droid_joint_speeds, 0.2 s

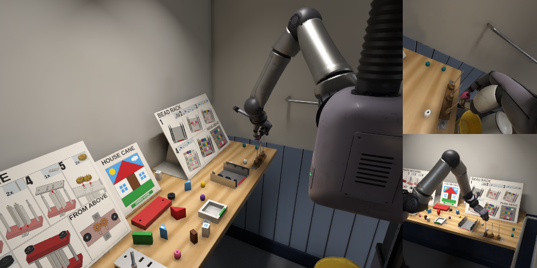R joints 155 32 -26 123 83 50 -8, 327 -464 140, 21 -16 -96, -50 -86 4, 4, tips 13 28 104, 13 52 105, 5 38 52, -9 36 47. Torso joints 792. Base. Camera 148 480 522, 40 -84 -36, -91 -42 -2

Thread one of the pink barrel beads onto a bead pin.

[-0.15, 0.06, 0.04, -0.03, -0.12, -0.02, 0.15, 1.00, 0.000, 0.000, 0.000, 0.000, 0.000, 0.000, 0.000, 0.000, 0.000, 0.000, 0.000, 0.000, 0.000, 0.000, 0.000, 0.00]
